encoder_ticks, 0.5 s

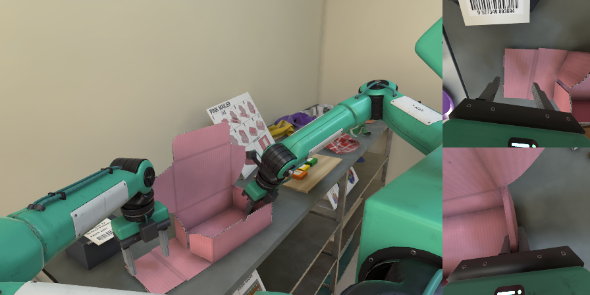R joints 106 34 -114 117 -114 67 -93, 589 -111 21, 48 3 -88, 5 -100 0, 9. L joints 101 50 -101 108 98 -83 54, 561 238 49, 0 -6 -100, -3 -100 6, 70. Torso joints 494. Base. Camera 19 463 501, 73 -60 -33, -65 -76 -4
3257,2433,754,3376,746,2810,992,9,3202,2623,897,3271,3161,1108,2667,70,494,0,0,2048

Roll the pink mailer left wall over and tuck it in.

3249,2427,746,3381,706,2812,1027,0,3165,2616,887,3272,3129,1139,2679,70,494,0,0,2048
